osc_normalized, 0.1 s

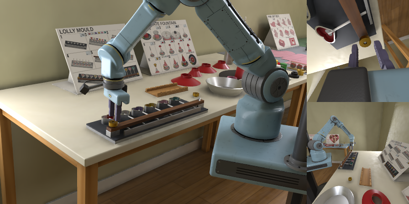R 522 132 865, 0 1 -100, -72 69 1, 35. Base. Camera 145 1149 1303, 22 -91 -34, -96 -26 7

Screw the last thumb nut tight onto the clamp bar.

[-0.050, -0.123, 0.017, -0.001, -0.001, 0.138, -0.12, 0.000, 0.000, 0.000]
